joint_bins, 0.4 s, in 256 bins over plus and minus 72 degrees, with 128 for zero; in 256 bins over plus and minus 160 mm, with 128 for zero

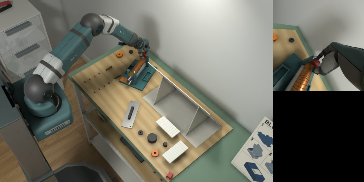R joints -17 65 77 -1 -11, 715 208 121, 7 -10 -99, 90 44 2, 19, tips 15 22 124, 15 69 126, 6 43 74. Torso joints 855. Base. Camera -48 -895 1467, 33 52 -78, 83 -56 -2

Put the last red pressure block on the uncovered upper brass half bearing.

130 114 145 125 130 46 128 130 128 128 128 128 128 128 128 128 128 128 128
